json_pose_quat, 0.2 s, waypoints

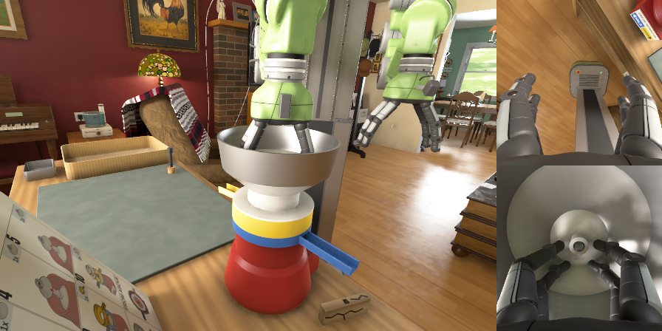R 579 -148 239, -1 -1 -100, -10 100 -1, 42, tips 19 -29 146, 18 29 147, -18 21 147, -18 -23 146. L 369 123 262, 0 0 -100, 0 -100 0, 126, tips 18 74 147, 18 -74 147, -18 -74 147, -18 74 147. Base. Camera 971 -147 395, -93 -11 -34, -13 99 4
{"right": {"position": [0.579, -0.148, 0.239], "rotation": [0.003, 0.048, -0.999, 0.003], "gripper": 0.042, "thumb": [0.019, -0.029, 0.146], "index": [0.018, 0.029, 0.147], "middle": [-0.018, 0.021, 0.147], "ring": [-0.018, -0.023, 0.146]}, "left": {"position": [0.369, 0.123, 0.262], "rotation": [0.000, 1.000, 0.000, -0.001], "gripper": 0.126, "thumb": [0.018, 0.074, 0.147], "index": [0.018, -0.074, 0.147], "middle": [-0.018, -0.074, 0.147], "ring": [-0.018, 0.074, 0.147]}, "base": [0.000, 0.000, 0.000]}

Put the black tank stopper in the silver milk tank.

{"right": {"rotation": [0.000, 0.051, -0.999, 0.001], "gripper": 0.037, "thumb": [0.019, -0.026, 0.146], "index": [0.018, 0.027, 0.147], "middle": [-0.018, 0.026, 0.147], "ring": [-0.018, -0.026, 0.146]}, "left": {"position": [0.369, 0.124, 0.262], "rotation": [0.000, 1.000, 0.000, 0.000]}}
